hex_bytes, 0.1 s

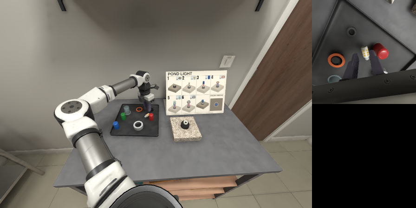R -57 490 536, 8 99 -7, 71 -10 -70, 26. Base. Head -12 40. Camera 558, 0 64 77, 100 0 0

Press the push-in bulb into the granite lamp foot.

7E97FB86D800800800C42800800800800800
